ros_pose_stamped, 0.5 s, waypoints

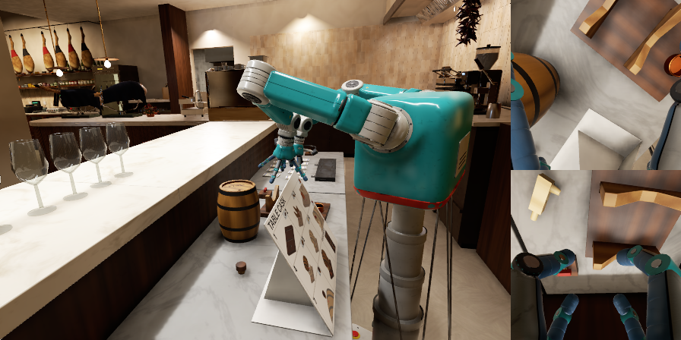R 516 -40 173, 22 14 -96, 29 93 21, 61, tips 0 -37 123, 37 0 123, 0 37 123, -37 0 123. L 422 147 210, 17 -2 -98, 21 -98 6, 126, tips 0 93 110, 96 0 109, 0 -93 111, -96 0 109. Base. Camera -231 1028 555, 64 -72 -28, -75 -66 -4
right_pose: {position: {x: 0.5165, y: -0.0404, z: 0.1731}, orientation: {x: 0.159, y: 0.978, z: 0.090, w: 0.098}}
right_gripper: {position: 0.0609}
right_thumb: {thumb_x: 0.0000, thumb_y: -0.0371, thumb_z: 0.1229}
right_index: {index_x: 0.0367, index_y: 0.0000, index_z: 0.1233}
right_middle: {middle_x: 0.0000, middle_y: 0.0372, middle_z: 0.1230}
right_ring: {ring_x: -0.0369, ring_y: 0.0000, ring_z: 0.1232}
left_pose: {position: {x: 0.4217, y: 0.1469, z: 0.2099}, orientation: {x: 0.990, y: 0.106, z: 0.086, w: 0.019}}
left_gripper: {position: 0.1261}
left_thumb: {thumb_x: 0.0000, thumb_y: 0.0929, thumb_z: 0.1098}
left_index: {index_x: 0.0958, index_y: 0.0000, index_z: 0.1089}
left_middle: {middle_x: 0.0000, middle_y: -0.0933, middle_z: 0.1111}
left_ring: {ring_x: -0.0956, ring_y: 0.0000, ring_z: 0.1091}
base: {forward: 0.0000, left: 0.0000, turn_left: 0.000}

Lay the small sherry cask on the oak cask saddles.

right_pose: {position: {x: 0.5166, y: -0.0402, z: 0.1733}, orientation: {x: 0.159, y: 0.978, z: 0.090, w: 0.098}}
right_gripper: {position: 0.0604}
right_thumb: {thumb_x: 0.0000, thumb_y: -0.0370, thumb_z: 0.1228}
right_index: {index_x: 0.0371, index_y: 0.0000, index_z: 0.1232}
right_middle: {middle_x: 0.0000, middle_y: 0.0369, middle_z: 0.1230}
right_ring: {ring_x: -0.0367, ring_y: 0.0000, ring_z: 0.1232}
left_pose: {position: {x: 0.4792, y: 0.2635, z: 0.2199}, orientation: {x: 0.997, y: 0.075, z: 0.025, w: -0.006}}
left_thumb: {thumb_x: 0.0000, thumb_y: 0.0886, thumb_z: 0.1132}
left_index: {index_x: 0.0889, index_y: 0.0000, index_z: 0.1130}
left_middle: {middle_x: 0.0000, middle_y: -0.0933, middle_z: 0.1101}
left_ring: {ring_x: -0.0885, ring_y: 0.0000, ring_z: 0.1128}
base: {forward: -0.0007, left: 0.0000, turn_left: 0.000}
